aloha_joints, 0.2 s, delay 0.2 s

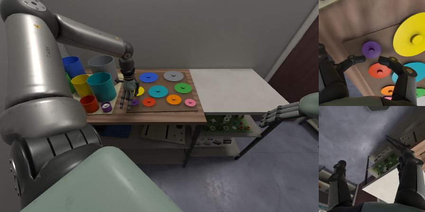R joints 135 20 -124 94 -71 41 68, 545 -128 235, 0 0 -100, 0 100 0, 126, tips 0 -75 145, 23 74 147, 0 74 147, -23 74 147. L joints -29 122 1 98 -54 23 -45, 452 548 52, 1 0 -100, 94 34 1, 27, tips 0 24 129, 23 -102 129, 0 -21 131, -23 -99 133. Torso joints 654. Base. Head 40 45. Camera 117 54 562, 54 45 -71, 64 -77 0
[-0.505, 2.134, 0.018, 1.718, -0.944, 0.396, -0.790, 0.21, 0.000, 0.024, 0.129, 0.023, -0.102, 0.129, 0.000, -0.021, 0.131, -0.023, -0.099, 0.133, 2.361, 0.340, -2.161, 1.641, -1.245, 0.712, 1.195, 1.00, 0.000, -0.075, 0.145, 0.023, 0.074, 0.147, 0.000, 0.074, 0.147, -0.023, 0.074, 0.147, 0.654, 0.000, 0.000, 0.000, 0.699, 0.787]

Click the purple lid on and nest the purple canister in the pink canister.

[-0.559, 2.118, 0.028, 1.712, -0.909, 0.365, -0.785, 0.21, 0.000, 0.023, 0.129, 0.023, -0.102, 0.129, 0.000, -0.021, 0.131, -0.023, -0.102, 0.129, 2.361, 0.340, -2.162, 1.641, -1.245, 0.712, 1.195, 1.00, 0.000, -0.075, 0.145, 0.023, 0.074, 0.147, 0.000, 0.074, 0.147, -0.023, 0.074, 0.147, 0.654, 0.000, 0.000, 0.000, 0.697, 0.787]
